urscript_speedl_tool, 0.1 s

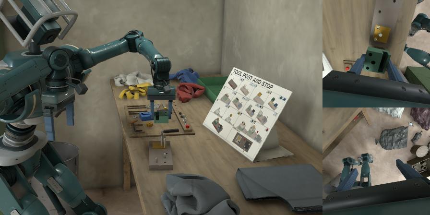R -290 460 1147, 0 100 0, -25 0 -97, 110. L 3 590 1619, 0 100 0, -100 0 -1, 58. Base. Camera 1519, 0 32 95, 100 0 0

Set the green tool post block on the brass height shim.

speedl(in_tool([0.000, 0.000, 0.000, 0.00, 0.00, 0.00]), a=5) # right
rq_move(0) # right
speedl(in_tool([0.188, 0.024, 0.014, 0.00, -0.01, -0.04]), a=5) # left
rq_move(144) # left
set_base([0.000, 0.000, 0.00])
